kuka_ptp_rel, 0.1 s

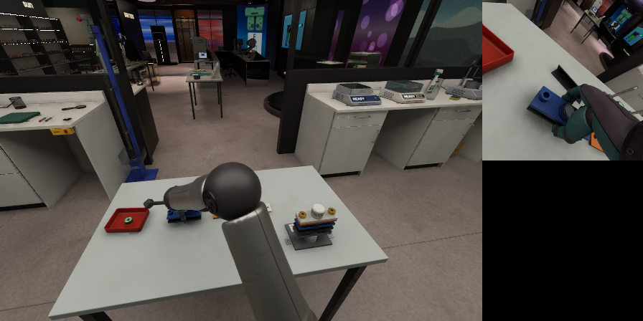R joints -20 40 7 87 -52 29 72, 633 215 28, 0 0 -100, 99 -12 0, 40, tips 15 20 124, 23 75 126, 6 75 125, -10 41 58, -21 40 53. Torso joints 586. Base. Camera 29 132 672, 81 -22 -54, -26 -97 0

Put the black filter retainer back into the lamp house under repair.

PTP_REL {A1 0.77, A2 -1.20, A3 1.10, A4 -0.54, A5 1.36, A6 1.53, A7 -1.97}
GRIP(25.5)
SET_ring({ring_x 0.1, ring_y 0.6, ring_z -1.3})
SET_little({little_x -0.4, little_y 1.0, little_z -0.8})
